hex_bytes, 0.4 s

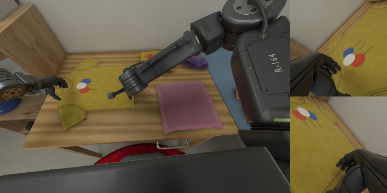R -80 435 304, 0 100 0, -35 0 94, 55, tips 12 6 104, 18 73 106, 3 73 105, -10 74 102, -23 75 92. L -372 415 288, 1 100 0, 0 0 -100, 55, tips 12 -6 104, 18 -73 105, 3 -73 105, -10 -74 102, -23 -75 92. Base. Head -6 57. Camera 1265, 0 84 54, 100 0 0

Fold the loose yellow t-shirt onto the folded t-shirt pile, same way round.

83080E87380D7FE81452780080080080080080080080080080080080080080080078F82591B7FF7F380950A800800800800800800800800800800800800800800800800800800800800
